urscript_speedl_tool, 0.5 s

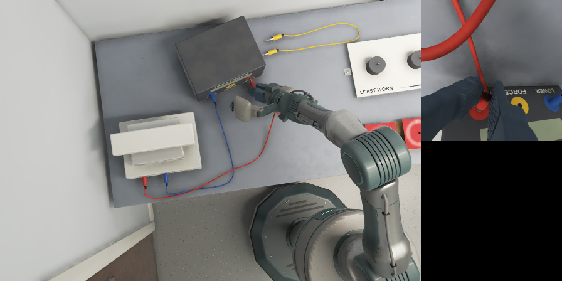R 131 1372 320, -48 78 40, -86 -33 -39, 12. Base. Camera 2311, -1 99 11, 100 1 0

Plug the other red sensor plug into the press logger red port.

speedl(in_tool([-0.036, -0.003, 0.024, 0.00, 0.00, 0.00]), a=5)
rq_move(255)
set_base([-0.001, 0.000, 0.000])
